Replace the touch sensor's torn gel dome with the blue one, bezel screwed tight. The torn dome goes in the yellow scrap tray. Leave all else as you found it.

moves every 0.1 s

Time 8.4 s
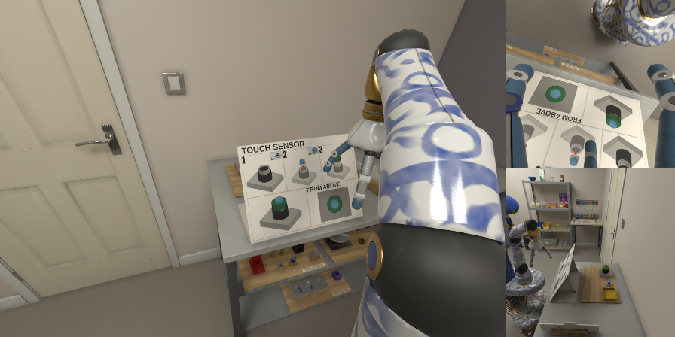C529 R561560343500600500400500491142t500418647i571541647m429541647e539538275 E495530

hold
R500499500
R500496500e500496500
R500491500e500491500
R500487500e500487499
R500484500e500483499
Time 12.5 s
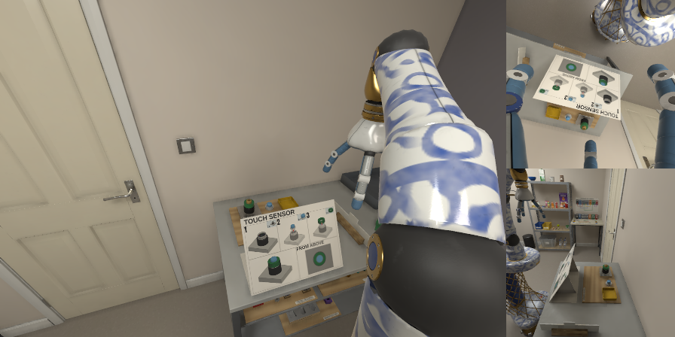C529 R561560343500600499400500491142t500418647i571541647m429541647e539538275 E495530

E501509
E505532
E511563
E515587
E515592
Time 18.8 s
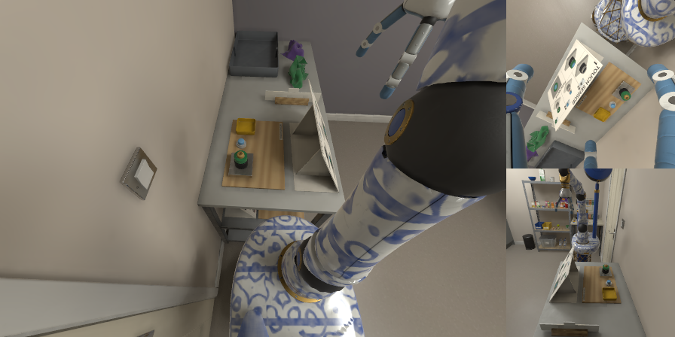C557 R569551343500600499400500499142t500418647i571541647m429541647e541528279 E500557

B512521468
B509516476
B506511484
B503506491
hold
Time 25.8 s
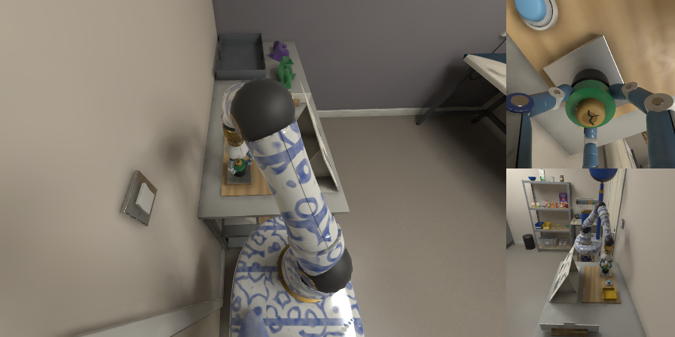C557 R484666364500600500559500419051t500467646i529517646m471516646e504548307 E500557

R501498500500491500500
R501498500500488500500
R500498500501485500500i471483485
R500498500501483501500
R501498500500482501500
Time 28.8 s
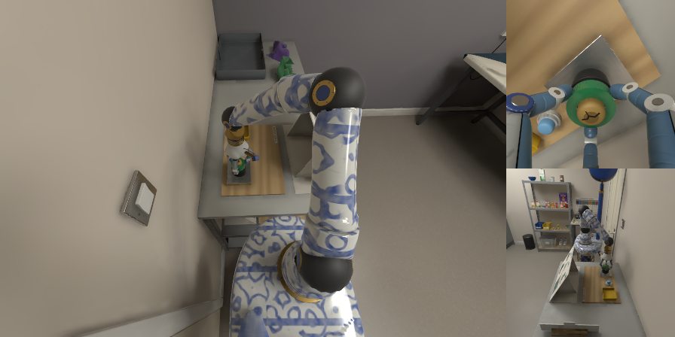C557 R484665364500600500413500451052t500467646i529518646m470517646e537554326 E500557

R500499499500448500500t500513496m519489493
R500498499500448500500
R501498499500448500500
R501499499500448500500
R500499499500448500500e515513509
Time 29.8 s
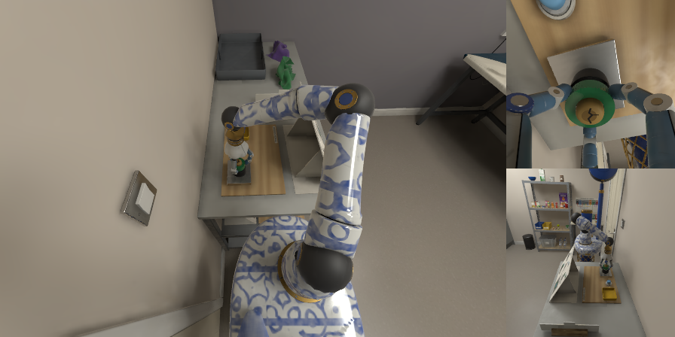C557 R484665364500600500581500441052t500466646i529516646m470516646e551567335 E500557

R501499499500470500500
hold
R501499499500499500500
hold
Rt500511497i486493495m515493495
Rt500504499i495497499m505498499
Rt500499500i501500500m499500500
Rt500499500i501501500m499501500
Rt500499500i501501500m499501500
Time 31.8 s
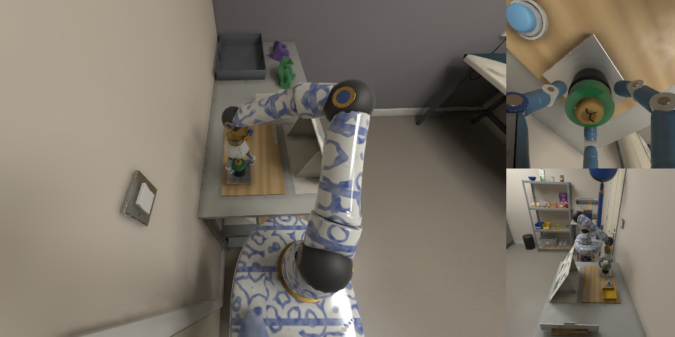C557 R484665364500600500535500406066t500459647i536520647m465520647e549563333 E500557

R500499500500552500500
R500500500500552500500
R500500499500553500500
R500499500500553500500
R500499500500553500500
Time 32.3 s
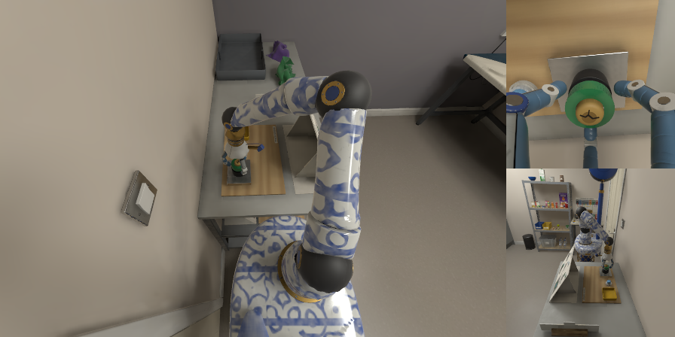C557 R484665364500600500439500421066t500459647i536520647m465520647e541556328 E500557

R500499500499553500500e487492493
R500500500499552500500
R500500501500553500500
R500499500500553500500
R500499499500552500500
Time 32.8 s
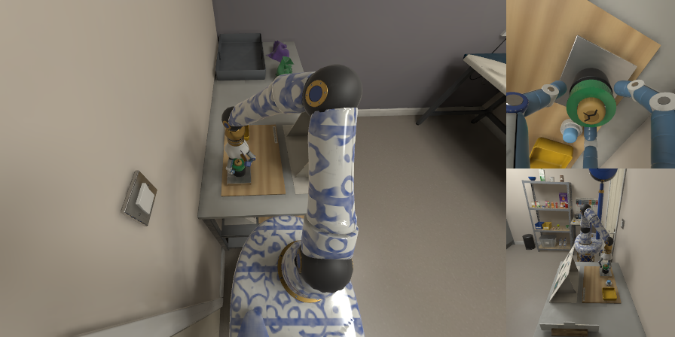C557 R484665364500600500401500511066t500459647i536520647m465520647e533551323 E500557

R500500500500552500500
R500500500499553500500
R500499500499553500500e488497494
R500500500500553500500
R500500500500552500500
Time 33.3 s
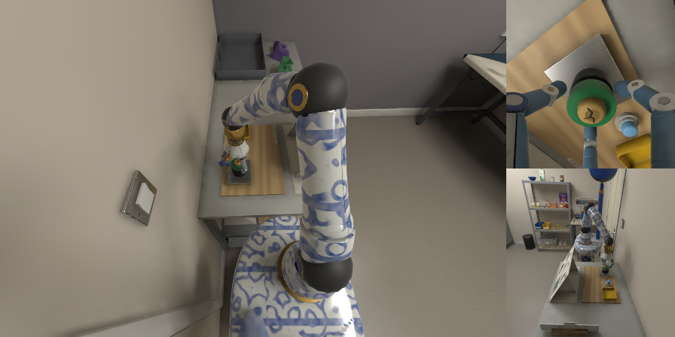C557 R484665363500600500458500591066t500459647i536520647m465520647e525548319 E500557

R500499500500552500500
R500499500500553500500
R500500500500553500500
R500500500500552500500
R500500500500552500500
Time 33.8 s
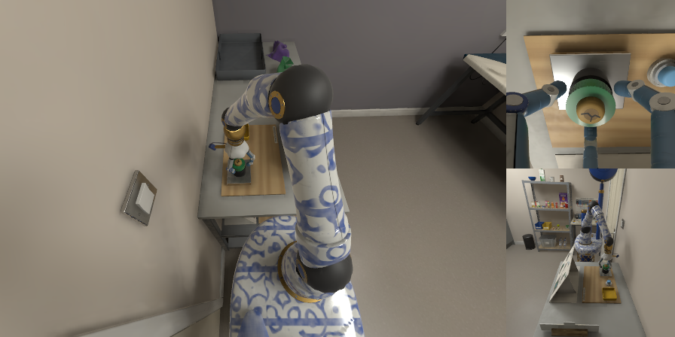C557 R484665364500600500555500583066t500459647i536520647m465520647e517547314 E500557

R500500500500553500500
R500500500500553500500e490500494
R500500500500552500500
R501499500500552500500
R500499499500553500500
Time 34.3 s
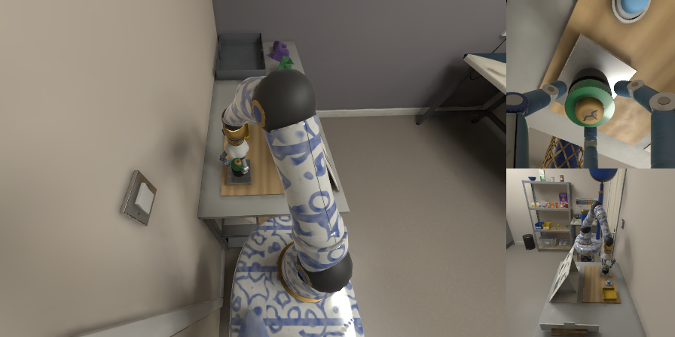C557 R484665364500600500600500497066t500459647i536520647m465520647e511546310 E500557

R500500499500553500500
R500500500499552500500
R500500500499552500500
R500500500500549500500e478504490
R500500500500530500500
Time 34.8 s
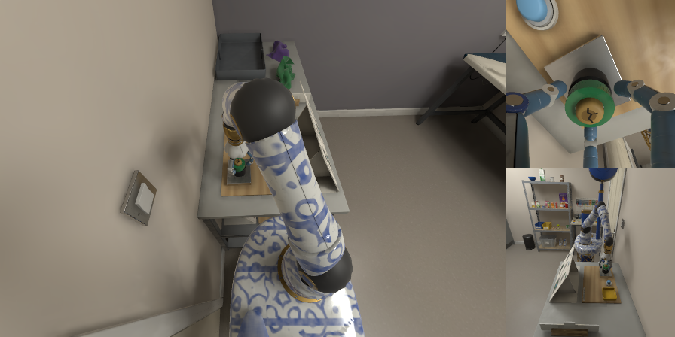C557 R484665363500600500551500414066t500459647i536520647m465520647e502547305 E500557

hold
R501500500500501499500
Rt500503500i497499500m502499500
Rt500509500i495498500m504498500
Rt500505500
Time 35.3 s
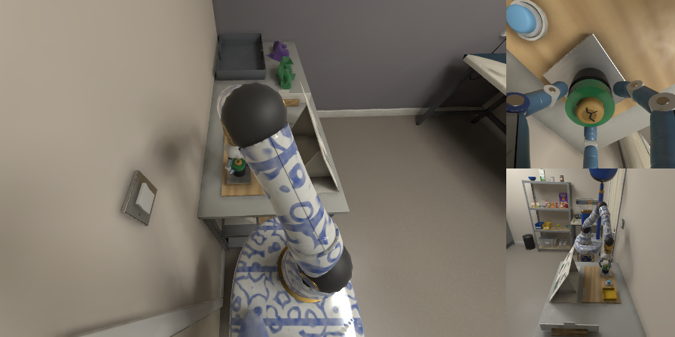C557 R484665363500600500543500410061t500462647i534519647m466519647e500548305 E500557

Rt500505500i496497500m504498500
R500500500t500500499i496497500m504498500
Ri496497500m504497500
Rt500507498i494496498m506496498
Rt500513497i487493495m513492495
R500500500500496500500t500518495i481489492m520489492
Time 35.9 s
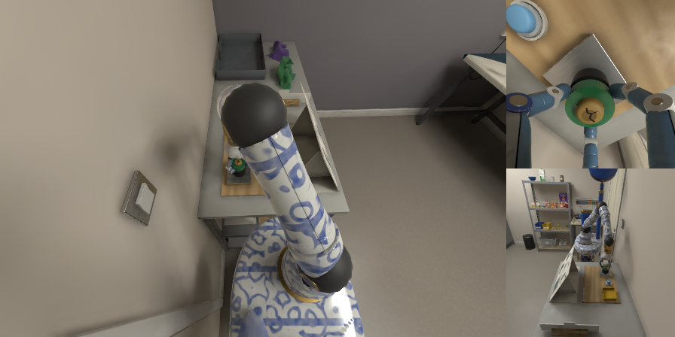C557 R484665363500600500544500410053t500465646i529517646m470517646e500548305 E500557

R500499500500477500500e499500499
R500499500500457500500
R500499500500449500500
R501499500500447500500m518488493
R500499499500447500500
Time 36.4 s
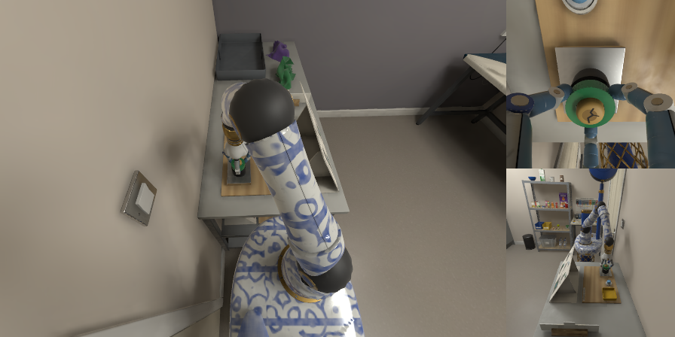C557 R484665364500600500593500464052t500466646i528517646m470517646e504547307 E500557

R500499499500447500500
R500499500500447501500
R501499500500448501500
R501499499500448500500
R501499499500447500500
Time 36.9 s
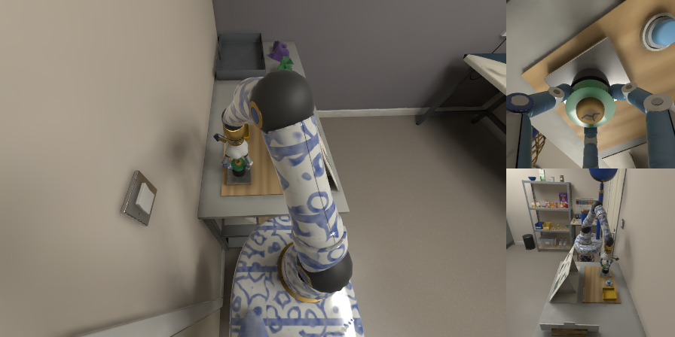C557 R484665364500600500580500561052t500466646i529517646m470517646e511546311 E500557

R501499500500447500500
R501499500500448500500
R501499500500447500500
R501499500500447500500
R501499500500448500500
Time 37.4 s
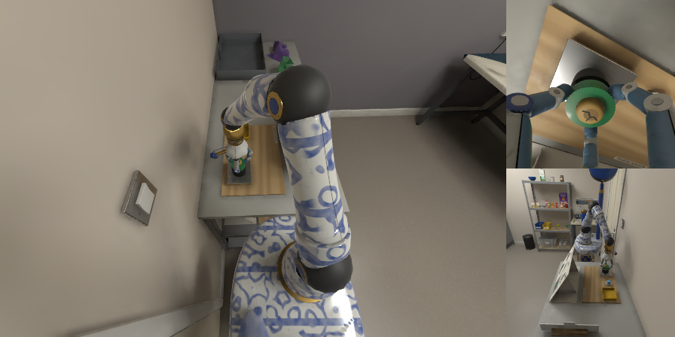C557 R484665364500600500499500600052t500466646i529517646m470517646e518547315 E500557

R501499500500448500500
R501499500500447501500
R501499500500447501500
R501499500500447500500
R501499500500447500500
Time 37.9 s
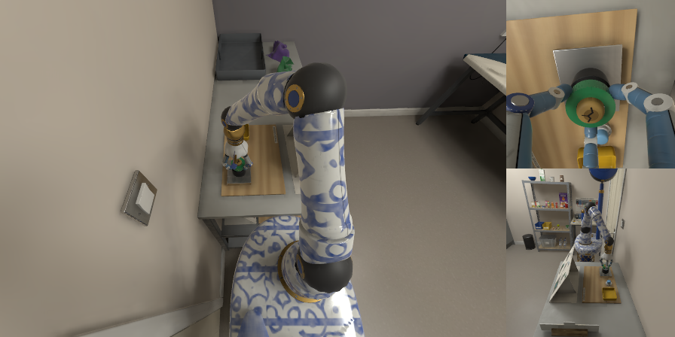C557 R484665364500600500410500543052t500466646i529517646m470517646e526548319 E500557

R501499500500448500500
R500499500500448500500
R500500500500447500500
R500499500500447501500e518508510
R500499500500447501500
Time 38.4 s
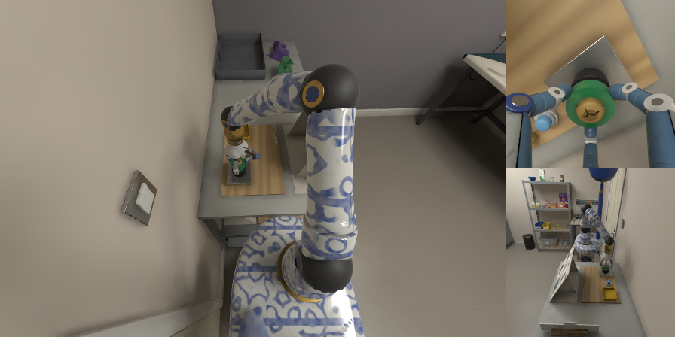C557 R484665364501600500411500454051t500467646i529517646m470517646e534552324 E500557

R500500500500447500500
R500500500500448500500
R500499500500448500500
R500499500500447500500
R500500500500447500500
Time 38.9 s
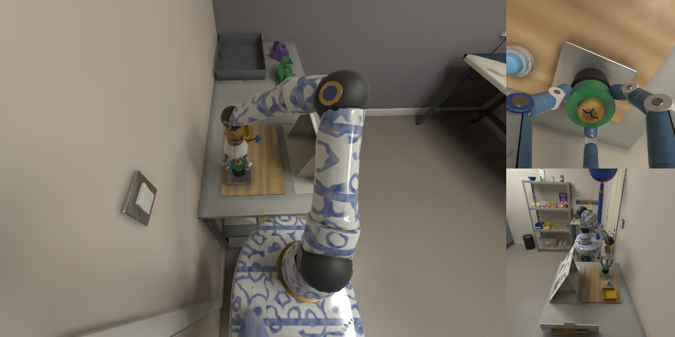C557 R484665364500600500503500400052t500467646i529517646m470517646e542557328 E500557

R500500500500447500500e519516511
R500499500500447500500
R500499500500447501500
R500500499500451500500
R500500500500470500500
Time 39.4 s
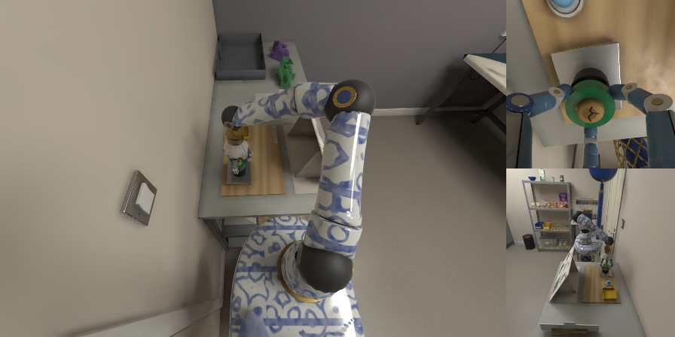C557 R484664364500600500585500448052t500466646i528517646m470517646e550565334 E500557

hold
R500500499500499500500
hold
Rt500511497i487491495m514490495
Rt500504499i495497499m505497499
Rt500499500i500501500m499500500
R500500500t500499500i501501500m499501500
Rt500499500i501501500m498501500
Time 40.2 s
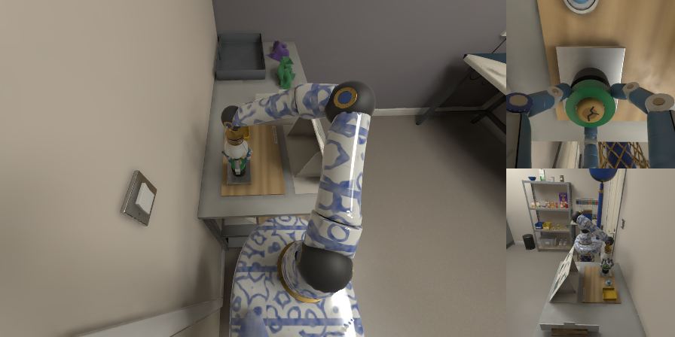C557 R484664364500600500590500456057t500464647i531518647m468519647e550565334 E500557

Rt500498500i502501500m498501500
Rt500495500i505503500m496502500
Rt500495500
Rt500497500
Ri501500500
R500499500500503500500
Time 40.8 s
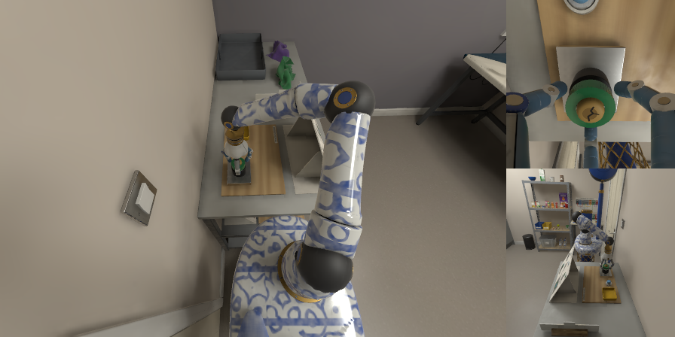C557 R484664364500600500590500456065t500459646i535521647m465520647e550565334 E500557

R500499500500522500500e498497498
R500500500500541500500
R500500500500549500500
R500499500500550500500
R500499499500551500500
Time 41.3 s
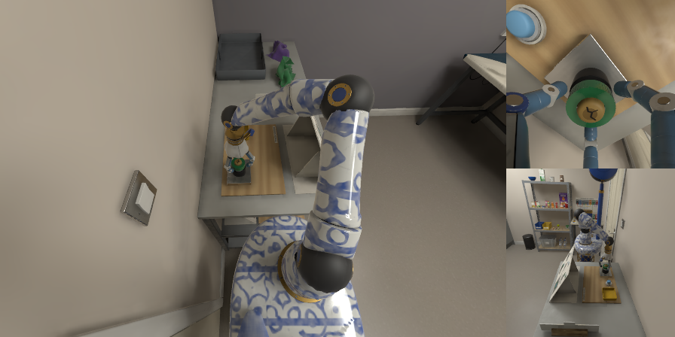C557 R484664364500600500538500408065t500459646i535520647m465520647e546560331 E500557

R500500499500551500500
R500500500500550500500
R500499500499550500500
R500499500499551500500
R500500500500551500500
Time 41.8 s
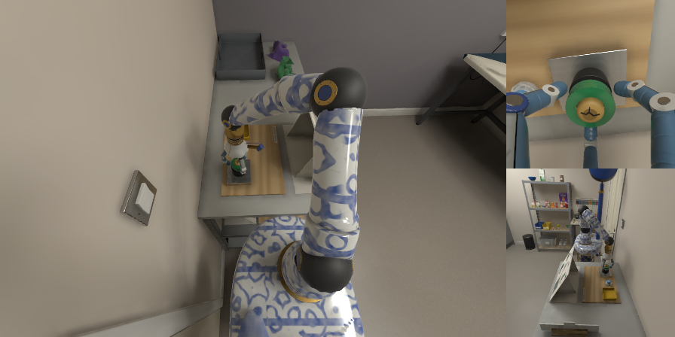C557 R484664364500600500436500423065t500459646i535520647m465520647e538554326 E500557

R500500500500550500500
R500499500500550500500
R500499500500551500500e488494494
R500500500500551500500
R501500500499550500500
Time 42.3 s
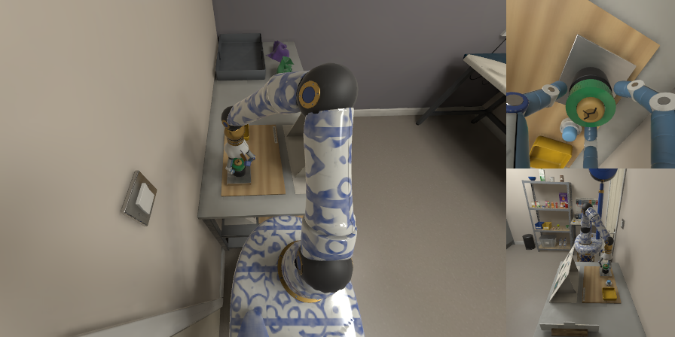C557 R484665364500600500400500510065t500459646i535520647m465520647e531550322 E500557

R501499500499550500500
R500500500500550500500
R500500500500550500500
R500499500500550500500
R500500500500551500500
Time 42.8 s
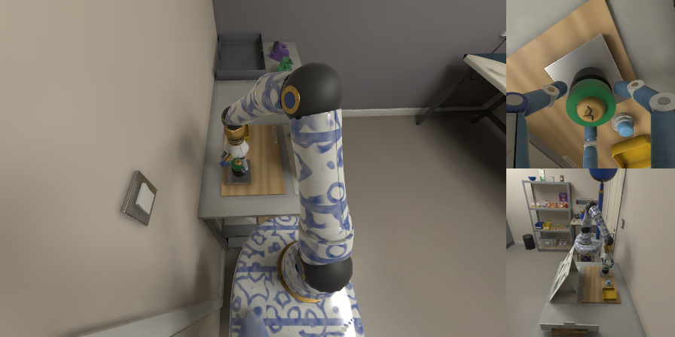C557 R484665364500600500452500588065t500459646i535520647m465520647e523547317 E500557

R500500500500551500500
R500499500500550500500
R500499499499550500500
R500500499499550500500
R500500500500550500500
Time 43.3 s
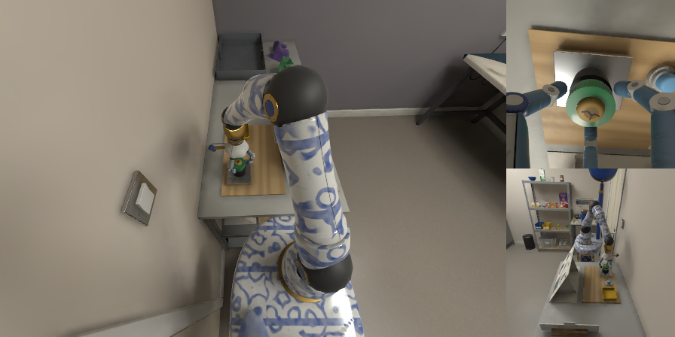C557 R484665364500600500546501589065t500459646i535520647m465520647e516546313 E500557

R500500500500551500500
R501500500500551500500
R500500500500547500500
R500500500500528500500
R500500500500509499500
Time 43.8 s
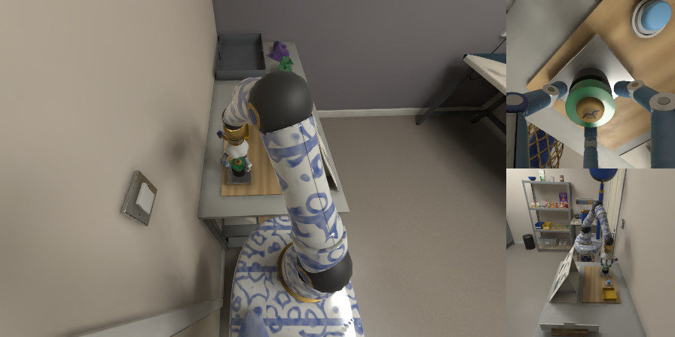C557 R484665364500600500594500533065t500459646i535520647m465520647e510546310 E500557

hold
Rt500503500i498499500m502499500
Rt500505500i496498500m504497500
Rt500505500i496498500
Rt500505500i496498500m504497500
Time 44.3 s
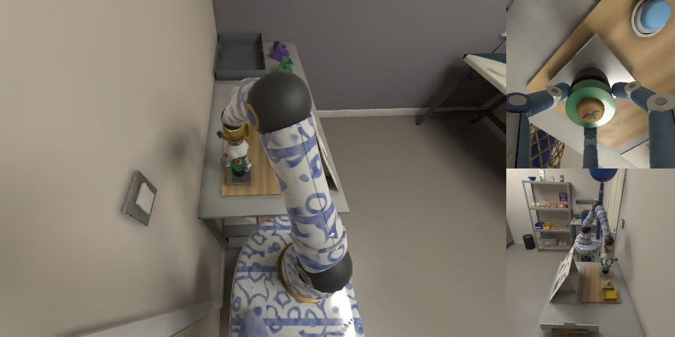C557 R484665364500600500594500533057t500464647i532518647m468518647e509546309 E500557

Rt500505500i496497500m504498500
Rt500499500i496497500m504498500
Rt500504499i496497499m505497499
Rt500510497i488493496m512493496
Rt500517495i482490493m519489493
Ri481490492m519489492
R501499500500496500500t500516495
R501499500500478500500
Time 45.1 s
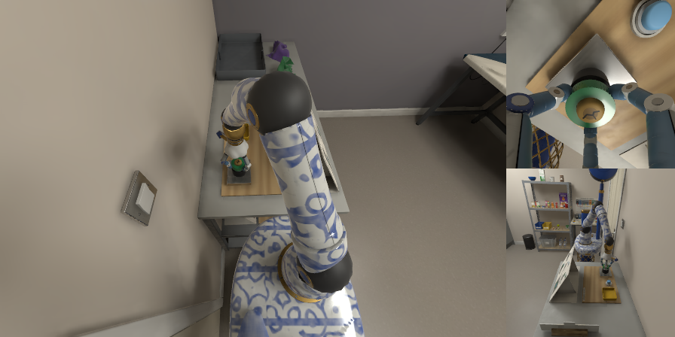C557 R484665364500600500593500536052t500466646i529517646m470517646e510546310 E500557

R500499500500459500500e515499506
R501499500500450500500
R501499500500448500500
R501499500500448500500
R501499500500449501500
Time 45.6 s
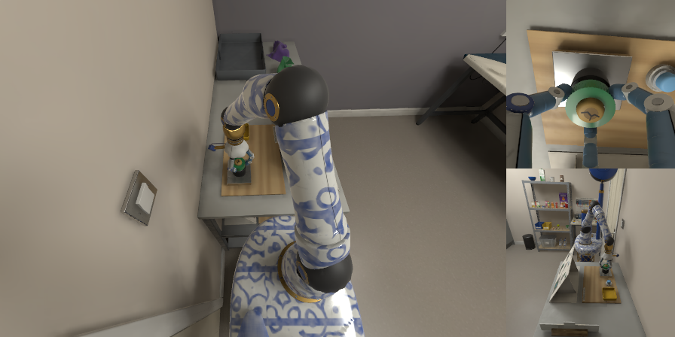C557 R484664364500600500529500596052t500466646i529517646m470517646e517546314 E500557

R500499500500449500500
R500499500500448500500
R501499500500448500500
R501499500500449500500
R501499500500449500500
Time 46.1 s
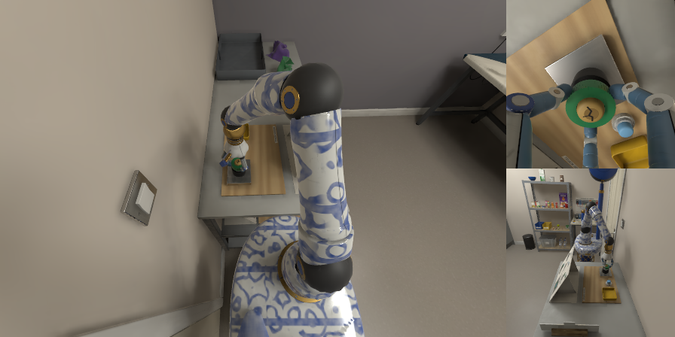C557 R484664364501600500436501577052t500466646i529517646m471517646e524548318 E500557

R500499500500449501500
R500499500500449501500
R500499500500448500500
R500499500500448500500i482488493m518488493
R500499500500449500500
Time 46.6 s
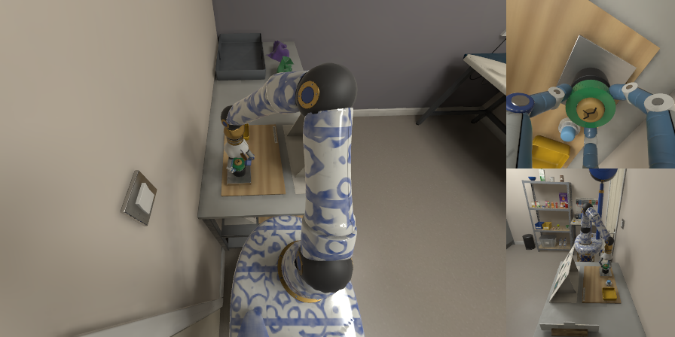C557 R484664364500600500401500487052t500466646i529517646m470517646e531550322 E500557

R500499500500449500500
R500499500500448500500e518509510
R500499500500448501500
R501499500500449501500
R500499500500449500500
